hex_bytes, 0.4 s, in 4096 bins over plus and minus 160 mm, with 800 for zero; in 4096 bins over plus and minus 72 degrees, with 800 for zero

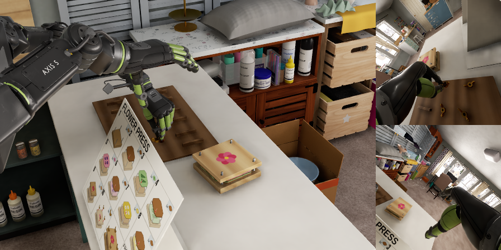R -62 453 865, 34 91 26, 72 -42 55, 96, tips 15 -12 123, 21 106 124, 4 107 125, -13 107 122, -28 105 102. L -110 796 1193, 9 99 -7, -74 11 67, 0, tips 15 -41 124, 19 -54 125, 6 -44 66, -9 -40 58, -21 -40 53. Base. Camera 870, -2 54 84, 100 4 0

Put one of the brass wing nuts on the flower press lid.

8008008008008008000008008008008008008008008008008008008008008008006BE49F6F28007E671DFFF8008008007F780C8088008007ED7F77EA7EC7FD7F87F1800800800
